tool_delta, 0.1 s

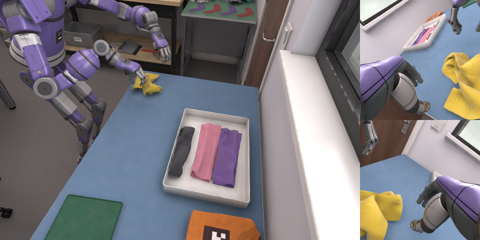R -191 656 956, 21 98 1, 96 -21 -19, 39, tips 15 20 124, 21 74 126, 4 74 125, -13 75 122. L -86 650 1167, 8 99 -11, -58 14 81, 43, tips 15 -18 124, 21 -76 125, 4 -76 125, -13 -76 122. Base. Camera 762, 2 69 72, 100 -3 0

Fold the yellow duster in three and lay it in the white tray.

R501493502501499499501t500500500i500500500m500499500r500500500 L504501504499501509501t500500500i500500500m500500500r500501500 B500500500
